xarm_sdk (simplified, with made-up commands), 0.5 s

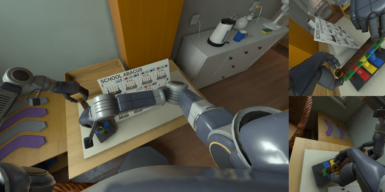R 294 180 192, 0 -1 -100, 37 93 -1, 33, tips 14 23 124, 24 71 125, 5 70 125, -10 42 59, -22 41 53. L 460 269 192, 0 0 -100, -24 97 0, 33, tips 16 -22 125, 24 -70 125, 5 -70 125, -10 -41 58, -22 -41 53. Base. Head -11 57. Camera 102 -12 689, 53 -11 -84, -20 -98 0
right.set_servo_cartesian([294.0, 180.4, 192.3, -179.4, 0.4, 158.4])
right.set_gripper_position(292)
right.move_thumb(14.2, 22.7, 124.0)
right.move_index(24.2, 70.9, 125.4)
right.move_middle(5.5, 70.5, 125.1)
right.move_ring(-9.8, 42.4, 58.5)
right.move_little(-21.8, 41.2, 53.3)
left.set_servo_cartesian([460.3, 269.5, 192.3, 179.7, 0.0, -166.0])
left.set_gripper_position(294)
left.move_thumb(15.9, -21.7, 124.6)
left.move_index(24.3, -69.7, 125.1)
left.move_middle(5.5, -70.1, 125.0)
left.move_ring(-10.3, -41.4, 58.4)
left.move_little(-21.9, -40.6, 52.8)
base.move(0.0, 0.0, 0.0)
head.move(-11.4, 57.4)

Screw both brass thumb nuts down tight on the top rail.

right.set_servo_cartesian([295.1, 180.2, 193.2, -179.8, 0.0, 207.4])
right.set_gripper_position(305)
right.move_thumb(14.5, 21.7, 124.1)
right.move_index(24.2, 71.8, 125.4)
right.move_middle(6.5, 71.5, 125.1)
right.move_ring(-9.7, 40.9, 64.7)
right.move_little(-21.3, 39.5, 58.8)
left.set_servo_cartesian([459.5, 269.3, 192.7, 179.9, 0.2, -116.7])
left.set_gripper_position(308)
left.move_thumb(15.1, -21.9, 124.5)
left.move_index(23.3, -71.4, 125.1)
left.move_middle(6.6, -71.0, 125.0)
left.move_ring(-10.3, -40.7, 63.6)
left.move_little(-20.7, -38.7, 58.6)
head.move(-11.6, 57.4)
